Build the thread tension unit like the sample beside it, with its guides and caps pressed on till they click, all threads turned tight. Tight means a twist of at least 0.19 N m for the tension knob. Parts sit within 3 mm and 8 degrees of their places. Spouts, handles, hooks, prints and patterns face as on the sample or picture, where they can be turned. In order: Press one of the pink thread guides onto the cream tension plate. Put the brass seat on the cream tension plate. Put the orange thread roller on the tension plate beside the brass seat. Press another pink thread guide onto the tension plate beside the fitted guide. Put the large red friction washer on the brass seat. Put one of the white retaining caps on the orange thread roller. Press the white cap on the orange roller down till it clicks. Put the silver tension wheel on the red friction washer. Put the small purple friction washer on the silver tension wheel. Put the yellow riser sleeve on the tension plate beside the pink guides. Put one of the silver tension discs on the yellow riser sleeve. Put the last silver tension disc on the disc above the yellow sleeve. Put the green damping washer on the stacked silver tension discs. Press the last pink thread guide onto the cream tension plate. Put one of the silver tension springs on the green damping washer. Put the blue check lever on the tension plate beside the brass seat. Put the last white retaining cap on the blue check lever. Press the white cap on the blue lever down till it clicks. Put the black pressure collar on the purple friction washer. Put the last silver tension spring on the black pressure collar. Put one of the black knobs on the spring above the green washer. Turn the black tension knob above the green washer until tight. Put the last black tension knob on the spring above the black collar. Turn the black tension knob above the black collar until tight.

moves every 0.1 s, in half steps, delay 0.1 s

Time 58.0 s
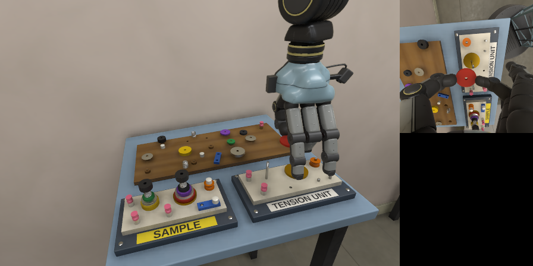C530 R549569350499600499511499401037t500468658i530595676m500528660r470595676e586409290

R515518489
R505512494
hold
R500500500
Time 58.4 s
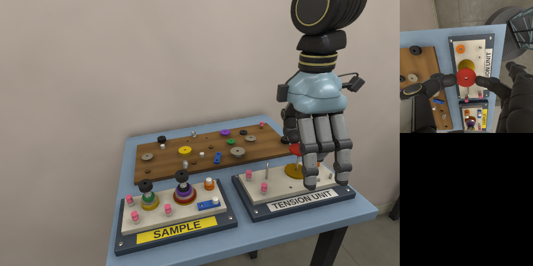C530 R552572347500600499511499401037t500468658i530595676m500528660r470595676e587409290

hold
hold
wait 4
R498502498
R498504498
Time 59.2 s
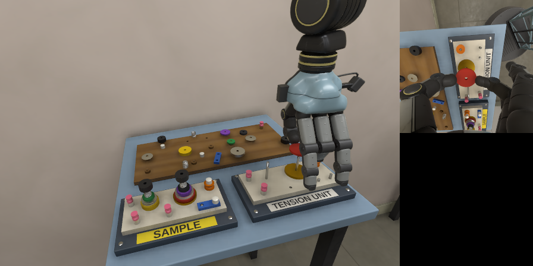C530 R552572347500600499511499401037t500468658i530595676m500528660r470595676e587409290

R498506498
R498506498
R500506498
R500506500
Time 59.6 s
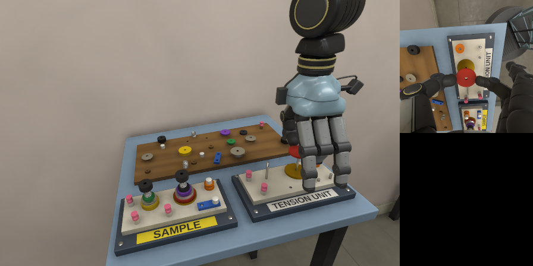C530 R552574347500600499511499401037t500468658i530595676m500528660r470595676e587409291

R500506500
R500506500
hold
hold
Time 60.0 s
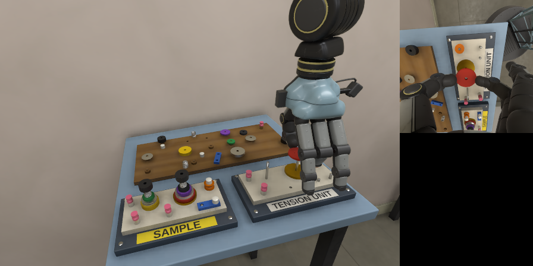C530 R552575347500600499511499401037t500468658i530595676m500528660r470595676e586410292

R500500500
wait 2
R500512500
R500524500
R500540500
R500548500
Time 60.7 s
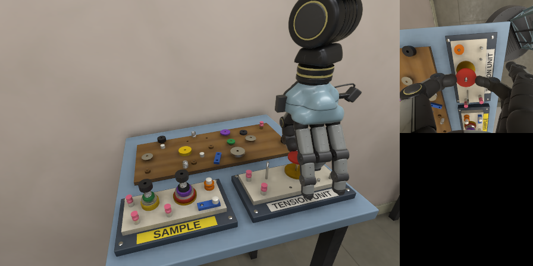C530 R552578347500600499511499401037t500468658i530595676m500528660r470595676e586411295

R500542500
R500528500t500504498m500494499
R500512500t500501500m500498500
R500504500t500499500m500502500
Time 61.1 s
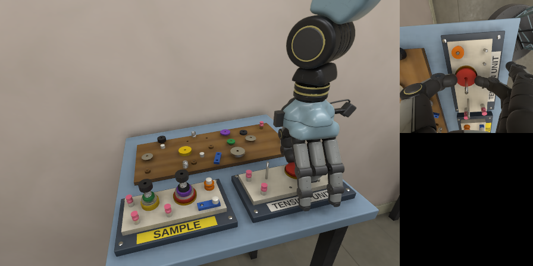C530 R552586347500600499511499401035t500469658i530595676m500527659r470595676e585415302

R500502500t500498500
Rm500503500
Rt500497500
Rt500496500m500503500
Ri500502499r500502499
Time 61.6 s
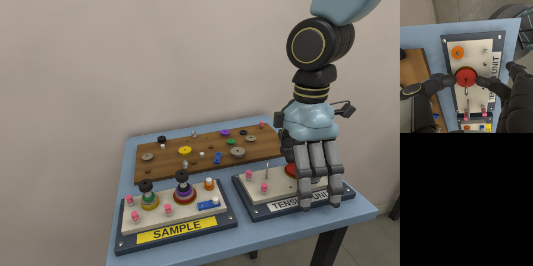C530 R552586347500600499511499401039t500467658i530595676m500529659r470595676e585415303

R500498500t500499501i500514492m500502501r500515491
R500486500i500520489r500518489
R500470500t500499500i500526483m500499500r500526482
R498444500t500503500m500495500
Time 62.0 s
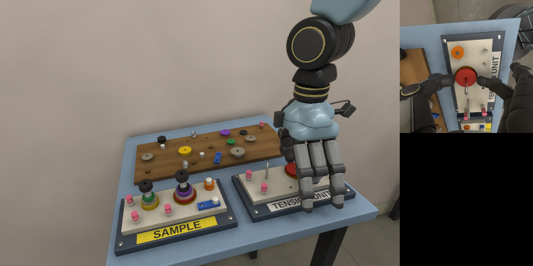C530 R552585347500600499511499401044t500465658i530607670m500532660r470606670e585415302

R490426503498504500500t500507500m500492500
R460434519498524500500t500510500m500489500r500504497
R429458536498544500500t500511500m500490500
R407490548498556500500t500510500m500495500
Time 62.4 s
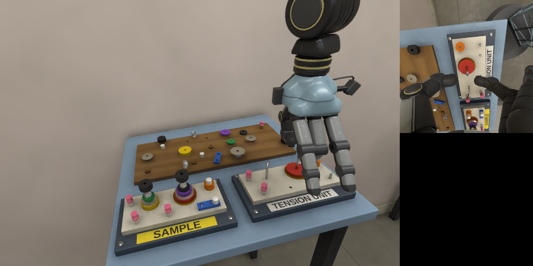C530 R549572348500600499504499400031t500470658i530624658m500525660r470625657e585410292

R401508549498558502500t500499499m500498499
R401520549498558502500t500504496i500496504m500488494r500497503e437532557
R403522550498558502500t500499499i500501499m500498500r500499500
R403522548500556502500t500503501i500501499m500501502
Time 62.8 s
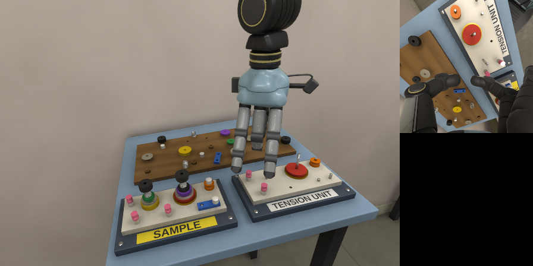C530 R529573358499600497464497407018t500476657i530624658m500517658r470625657e574415301

R403522548500556502500t500503500i500501499m500499501r500500499
R406524546500556502500t500509496i500498502m500487493r500496504
R412528544500552502500t500502500i500503497m500502500r500502499
R426528538502546502500m500506503
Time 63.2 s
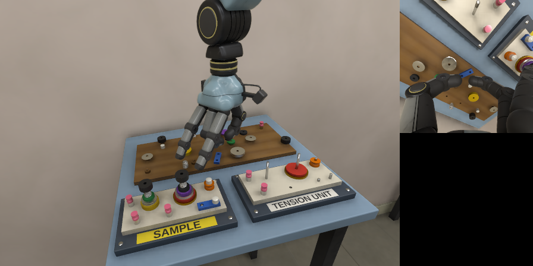C530 R509578368498600496429495429008t500480656i530622660m500512657r470623658e560422311

R445530529502536502500r500502498
R466528517502522502500i500504496m500504502
R485524509502510502500
R496512502502504502500
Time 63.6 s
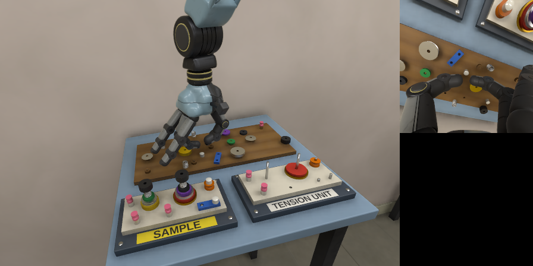C530 R497584374496600497413495451014t500480658i530622660m500517660r470624657e550429316

Ri500503497
hold
hold
hold
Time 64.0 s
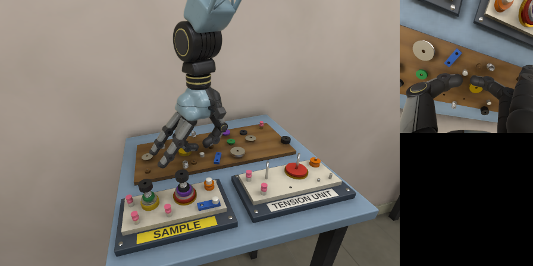C530 R496585374495600497412495452014t500480657i530621660m500518660r470624657e549430317

Ri500503497
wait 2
R502510502i500503497
R502518502
R502524502i500503497
R500522500i500503497
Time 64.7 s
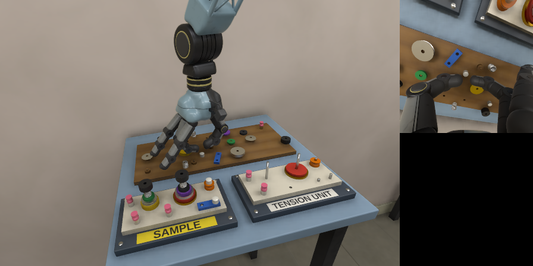C530 R496587375495600498412495452014t500480658i530619662m500518660r470624657e549431318

R500516500i500503497
R500508500i500507494
hold
Ri500508493
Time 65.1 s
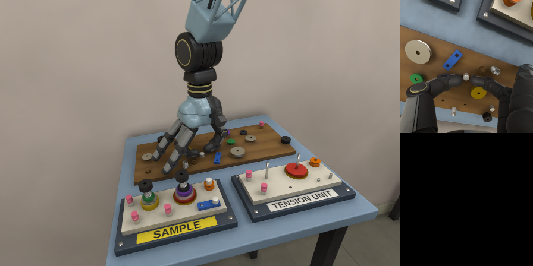C530 R496591375495600497412495452014t500480658i530618663m500518660r470624657e548433320

Rt500503500i500503497m500496500
Rt500505500m500495500
Rm500495500
Rt500504500m500495500
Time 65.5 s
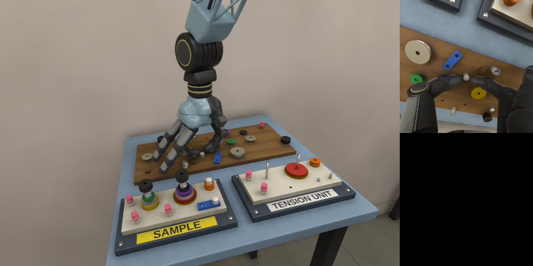C530 R496591375495600498412495452010t500482658i530624657m500515660r470624657e548433320

Rt500503500m500495500
R500502500t500500499i500499501m500497498r500499501
Rt500501498i500493506m500496497r500493506
hold
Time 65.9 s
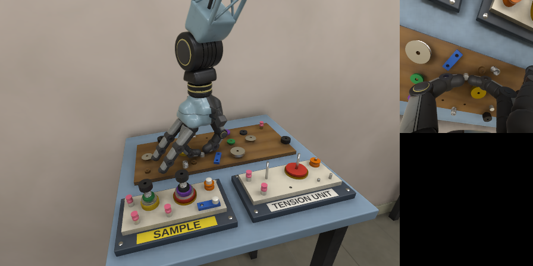C530 R496590375495600498412495452006t500484658i530625657m500513661r470624657e548433320

Rt500503499i500492506m500496498r500492506
Ri500492506r500492506
Ri500492506r500492506
Ri500492505r500492505
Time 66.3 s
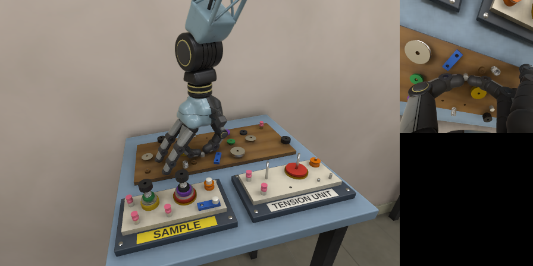C530 R496591375495600498412495452006t500483658i530615664m500512660r470615664e548433320

hold
R500498500i500495503r500496502
R500496500
R502488498
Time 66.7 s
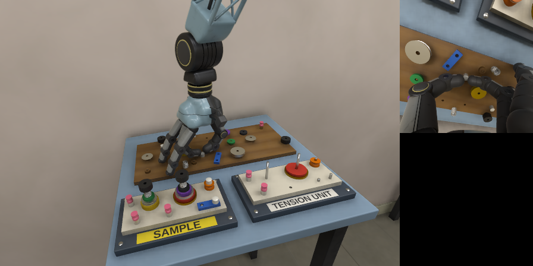C530 R496591375495600498412495452006t500484658i530607670m500513660r470607670e548433320

R508478497500504500500r500498501
R523472492500510500500
R545472486500520500500
R566476480500530500500
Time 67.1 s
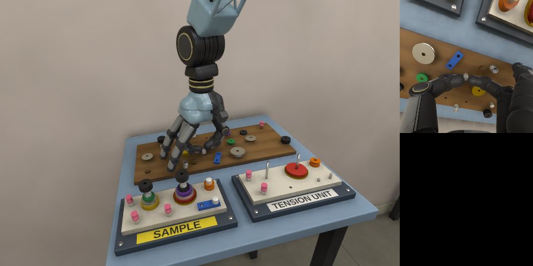C530 R498587374495600498411495455006t500484658i530606671m500513660r470606670e550430317

R578480477500536500500
R583486473498536500500
R587490474498538500500
R587492472498538500500
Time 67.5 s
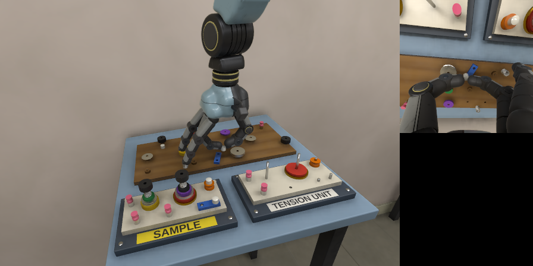C530 R513583369495600499403495477006t500484658i530606671m500513660r470605671e557423310

R587492472500536500500
R587492472500536498500
R587492474500538498500
R585492473498538500500
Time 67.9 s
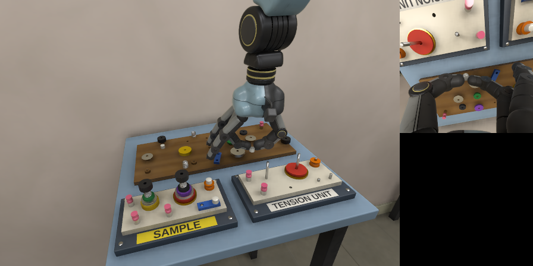C530 R531581364494600501400494504006t500484658i530606671m500513660r470605671e564417303

R585492473498536500500
R585492473498536500500
R583492473500536498500
R577496475500534498500
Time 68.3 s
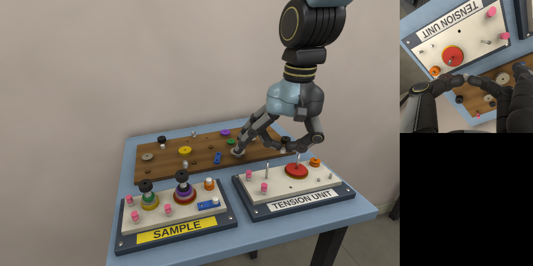C530 R549579358494600501405494530006t500484658i530606671m500513660r470605671e570413297

R564498480500528500500
R547504486498520500500
R531506491498512498500
R516506495500506498500
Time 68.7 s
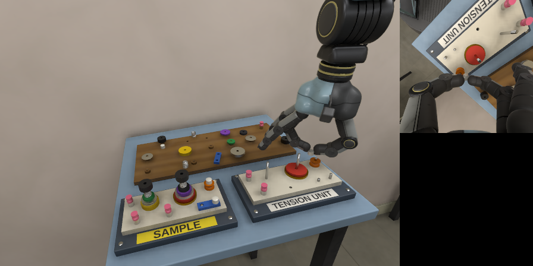C530 R563579354495600503413494549006t500484658i530606671m500513660r470605671e575410293

hold
hold
R500500500
hold
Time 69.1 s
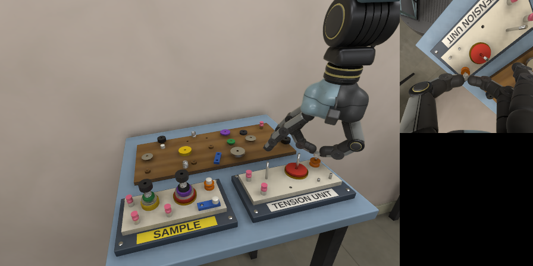C530 R565580353495600503415495552006t500484658i530606671m500513660r470605671e575411293

hold
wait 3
R500502500
R500506500
R502508500
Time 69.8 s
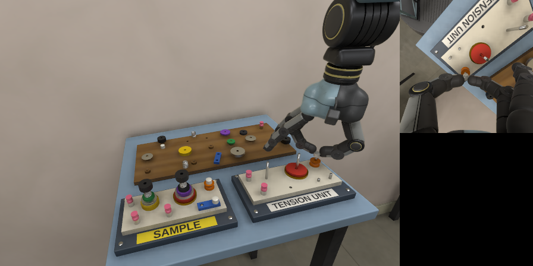C530 R565580353496600503415495552006t500484658i530606671m500513660r470605671e575411293

R502508500
R500506500
R498506500
R500506500
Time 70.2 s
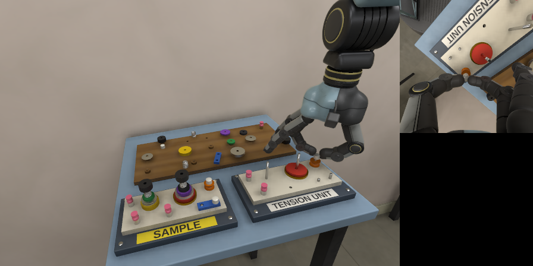C530 R565581353496600503415495552006t500484658i530606671m500513660r470605671e575411295

R500506500
R500504500
R500504500
R500506500
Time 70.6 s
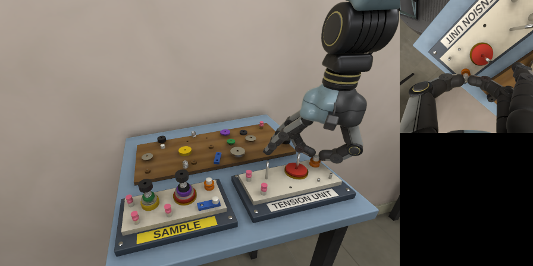C530 R565583353496600503415495552006t500484658i530606671m500513660r470605671e575412296

R500500500
hold
hold
hold
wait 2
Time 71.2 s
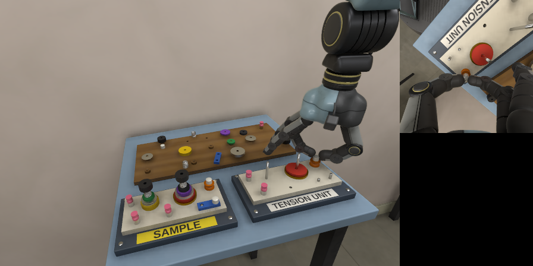C530 R565583353496600503415495552006t500484658i530606671m500513660r470605671e575412296

Rm500497499
R500498500t500501499m500499499
R502492500t500499500m500501500
R502490498
R502492498
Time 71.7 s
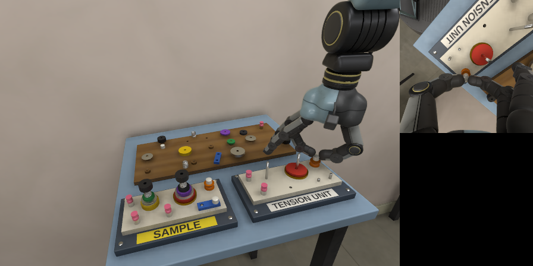C530 R565582353496600503415495552006t500484658i530606671m500513660r470605671e575412295

Ri500506496m500501500r500506496
Ri500512492r500512493
Rt500502500i500518487m500498500r500519487
Rt500505500m500495500
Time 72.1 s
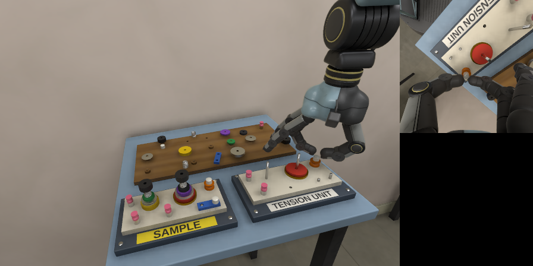C530 R565581353496600503415495552008t500483658i530611667m500514660r470611667e575411294

Rm500495500
Rt500505500m500495500
Rt500504500i500501499m500496500
R500504500t500500499m500498499
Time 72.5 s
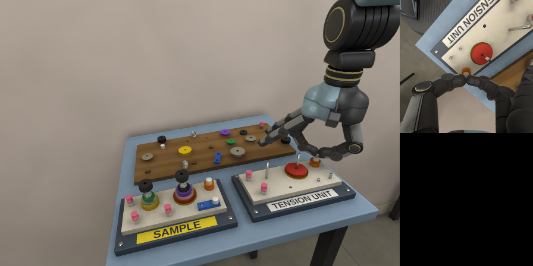C530 R565581353496600503415495552000t500488658i530624657m500509661r470624657e575411294

R500508500t500501499i500498502m500496498r500498502
R500512500i500496503r500495504
R500514500t500505497i500496504m500491495r500494505
R500518500t500508496i500494505m500486492r500494505
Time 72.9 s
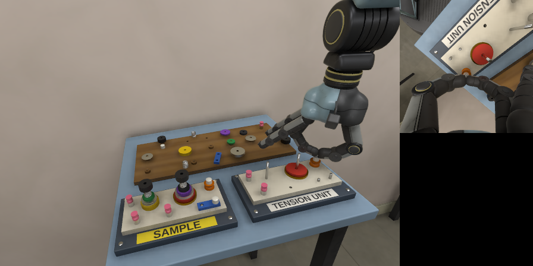C530 R565582353496600503415495552000t500489656i530621661m500508659r470621660e575411295

R500522500t500510495i500492506m500484491r500492506
R500522500t500509496i500492506r500492506
R500526498t500509497i500492506r500492506
Ri500492505r500492505
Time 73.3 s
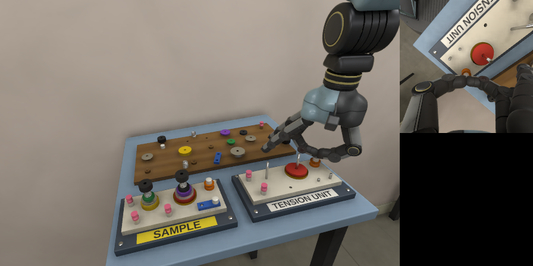C530 R565583353496600503414495552000t500490654i530612667m500508657r470613667e575412296

R500522500r500492505
R500514500i500497502m500483494
R500508500t500508498i500498501m500484494r500496502
R500498498t500503500i500503498m500490497r500503498
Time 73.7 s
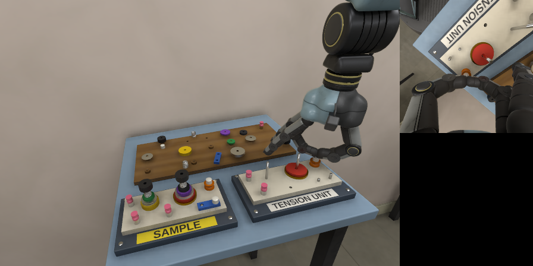C530 R565583353496600503414495552000t500490654i530606671m500507657r470604672e575412296

R500492498t500496502i500511492m500502501r500514491
Rt500491502i500514490m500510502r500520486
R500500500t500491502i500514490r500516487
R500508500i500510491m500508501r500507494
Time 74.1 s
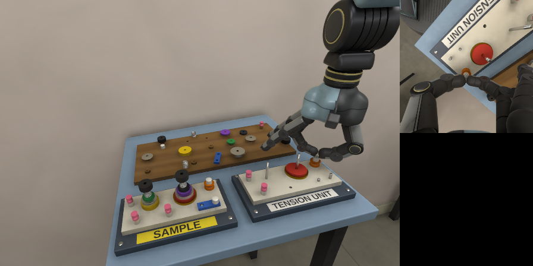C530 R565582353496600503415495552004t500485657i530616664m500512659r470619662e575411295

R500512500r500505496
R500508500r500503497
Rr500503497
R500500500i500501500
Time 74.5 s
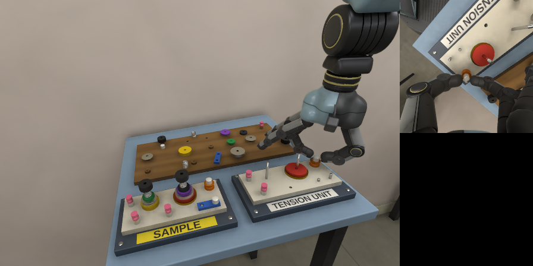C530 R565583353496600503415495552014t500480658i530624657m500518660r470623658e575412296

hold
Rt500502500m500498500
Rt500505500m500495500
Rt500505500
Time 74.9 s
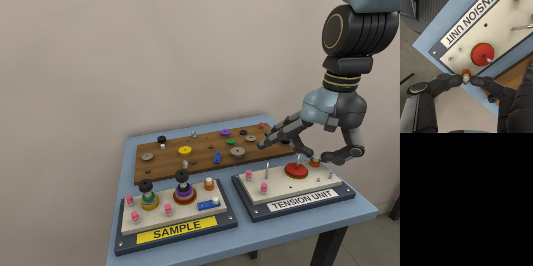C530 R565583353496600503415495552013t500481658i530625657m500517660r470624657e575412296

Rt500505500m500495500
Rt500499500m500499500
Rt500501499i500499501m500496498r500499501
Rt500502498i500496503m500495497r500494505
Rt500503498i500494505m500494497r500493506
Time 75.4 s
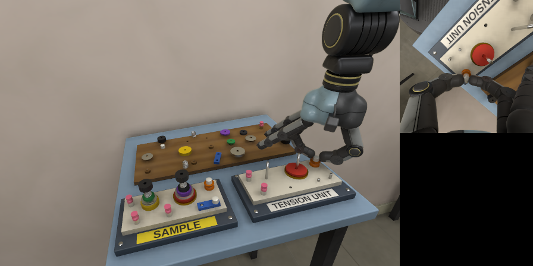C530 R565583353496600503415495552008t500483658i530625657m500514661r470624657e575412296

Ri500494505r500492506
R500498500i500492506r500492506
R500496500r500493505
Rr500495504
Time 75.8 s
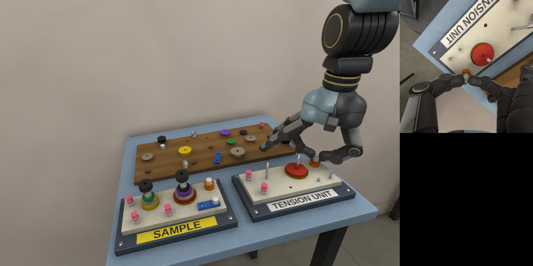C530 R565583353496600503415495552006t500484657i530617663m500513660r470615664e575412296

Ri500495503
Rr500498501
hold
Rt500502499m500496498
R500500500t500501500i500501500m500499500r500501500
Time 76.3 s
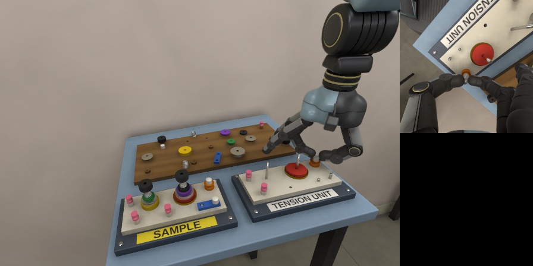C530 R565583353496600503415495552006t500484657i530610668m500513660r470609668e575412296

Rt500499500i500501499m500501500
hold
R500502500t500498500m500502500
Rt500498500
Rt500497500m500503500
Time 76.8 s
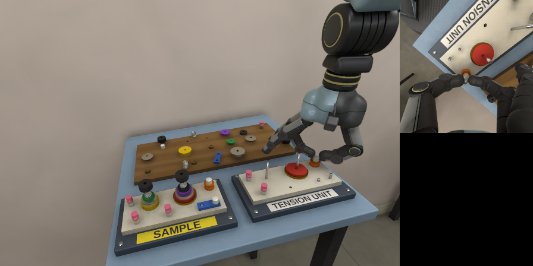C530 R565583353496600503415495552007t500483658i530610667m500514660r470611668e575412296

Rm500503500
R500496498i500506496r500506495
R500484500t500496500i500508494m500504500r500509493
R490476505t500493500i500511492m500507500r500511492
